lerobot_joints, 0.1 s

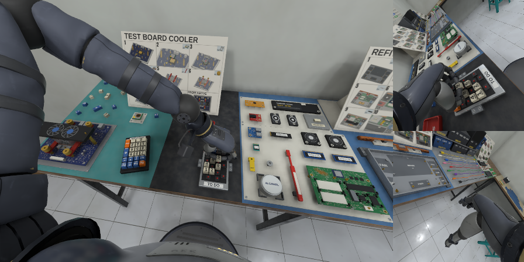R joints 89 146 -77 110 -99 67 -156, 109 -700 1007, 0 0 -100, 53 -85 0, 96, tips 15 -12 123, 21 106 124, 4 106 125, -13 107 122, -28 104 102. L joints 118 21 -131 121 107 -15 -8, 371 -24 888, 0 0 -100, -1 100 0, 5, tips 18 -32 106, 19 -60 108, 6 -44 64, -10 -42 58, -21 -41 53. Torso joints 631. Base. Camera 125 12 1336, 61 10 -78, 16 -99 0
{"right_j1.pos": 88.7, "right_j2.pos": 146.3, "right_j3.pos": -77.3, "right_j4.pos": 109.7, "right_j5.pos": -99.2, "right_j6.pos": 66.6, "right_j7.pos": -156.3, "right_grip.pos": 100, "right_thumb_x.pos": 15.0, "right_thumb_y.pos": -12.0, "right_thumb_z.pos": 123.1, "right_index_x.pos": 21.1, "right_index_y.pos": 105.7, "right_index_z.pos": 124.2, "right_middle_x.pos": 4.0, "right_middle_y.pos": 106.3, "right_middle_z.pos": 125.3, "right_ring_x.pos": -12.5, "right_ring_y.pos": 106.7, "right_ring_z.pos": 121.6, "right_little_x.pos": -28.1, "right_little_y.pos": 104.4, "right_little_z.pos": 102.2, "left_j1.pos": 118.5, "left_j2.pos": 20.6, "left_j3.pos": -130.8, "left_j4.pos": 121.1, "left_j5.pos": 107.2, "left_j6.pos": -15.1, "left_j7.pos": -8.0, "left_grip.pos": 5, "left_thumb_x.pos": 18.1, "left_thumb_y.pos": -32.3, "left_thumb_z.pos": 106.5, "left_index_x.pos": 18.5, "left_index_y.pos": -59.9, "left_index_z.pos": 108.1, "left_middle_x.pos": 6.2, "left_middle_y.pos": -44.5, "left_middle_z.pos": 64.0, "left_ring_x.pos": -9.7, "left_ring_y.pos": -41.5, "left_ring_z.pos": 57.6, "left_little_x.pos": -21.4, "left_little_y.pos": -41.3, "left_little_z.pos": 52.5, "t1.pos": 631.1, "forward.pos": 0.0, "left.pos": 0.0, "turn_left.pos": 0.0}

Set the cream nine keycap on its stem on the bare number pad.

{"right_j1.pos": 88.7, "right_j2.pos": 146.3, "right_j3.pos": -77.3, "right_j4.pos": 109.7, "right_j5.pos": -99.2, "right_j6.pos": 66.7, "right_j7.pos": -156.2, "right_grip.pos": 100, "right_thumb_x.pos": 14.9, "right_thumb_y.pos": -12.0, "right_thumb_z.pos": 123.1, "right_index_x.pos": 21.1, "right_index_y.pos": 105.6, "right_index_z.pos": 124.3, "right_middle_x.pos": 3.9, "right_middle_y.pos": 106.3, "right_middle_z.pos": 125.3, "right_ring_x.pos": -12.6, "right_ring_y.pos": 106.7, "right_ring_z.pos": 121.6, "right_little_x.pos": -28.2, "right_little_y.pos": 104.3, "right_little_z.pos": 102.2, "left_j1.pos": 118.0, "left_j2.pos": 20.7, "left_j3.pos": -130.5, "left_j4.pos": 120.8, "left_j5.pos": 107.3, "left_j6.pos": -15.5, "left_j7.pos": -8.6, "left_grip.pos": 0, "left_thumb_x.pos": 18.1, "left_thumb_y.pos": -34.5, "left_thumb_z.pos": 104.8, "left_index_x.pos": 19.1, "left_index_y.pos": -55.8, "left_index_z.pos": 106.7, "left_middle_x.pos": 6.2, "left_middle_y.pos": -44.5, "left_middle_z.pos": 64.0, "left_ring_x.pos": -9.8, "left_ring_y.pos": -41.0, "left_ring_z.pos": 58.1, "left_little_x.pos": -21.1, "left_little_y.pos": -41.3, "left_little_z.pos": 52.5, "t1.pos": 631.1, "forward.pos": -0.1, "left.pos": 0.0, "turn_left.pos": 0.0}
